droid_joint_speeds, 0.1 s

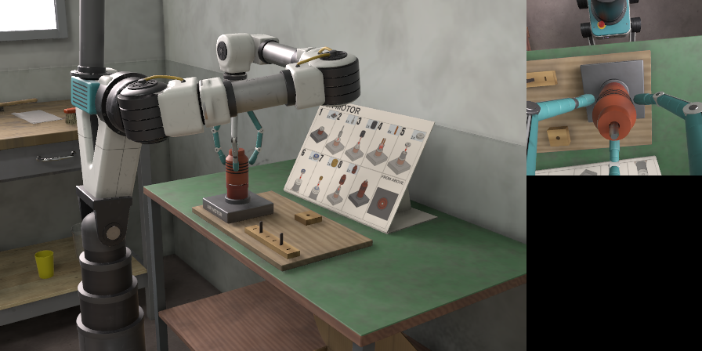R joints 104 29 -86 118 -80 94 -145, 370 -8 970, 1 0 -100, 58 81 1, 66, tips 0 -39 199, 34 19 199, -34 20 199. Torso joints 287. Camera -433 -1378 1424, 52 80 -30, 84 -54 0

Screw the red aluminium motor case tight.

[0.00, 0.00, 0.00, 0.00, 0.00, 0.00, 0.00, 0.68, 0.000, 0.000, 0.000, 0.000, 0.000, 0.000, 0.000, 0.000, 0.000, 0.000]
